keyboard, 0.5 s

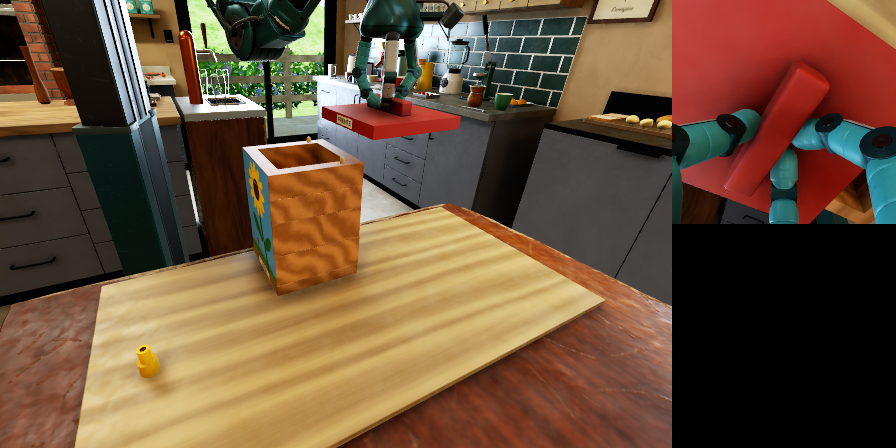R 82 81 576, 0 100 0, -88 0 -47, 18, tips 0 -26 152, 12 7 148, -11 7 149. Base. Camera 400, 1 48 88, 100 -3 0

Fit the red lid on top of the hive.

> x15 B -117 0 -0.1
